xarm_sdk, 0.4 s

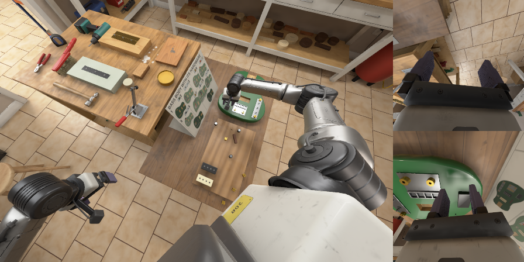R 413 -490 88, 0 0 -100, 79 62 0, 43. L 400 240 315, 0 0 -100, 0 100 0, 94. Base. Camera 201 -36 807, 26 -23 -94, -66 -75 0
right.set_servo_cartesian([413.1, -490.2, 88.0, -179.9, 0.2, 128.2])
right.set_gripper_position(389)
left.set_servo_cartesian([399.6, 239.8, 314.7, -180.0, 0.0, -180.0])
left.set_gripper_position(850)
base.move(0.0, 0.0, 0.0)

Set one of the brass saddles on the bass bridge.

right.set_servo_cartesian([356.0, -429.8, 89.5, -179.9, 0.0, 159.7])
right.set_gripper_position(253)
left.set_servo_cartesian([399.9, 239.7, 314.7, -180.0, 0.0, -180.0])
base.move(-0.1, -0.1, 0.0)
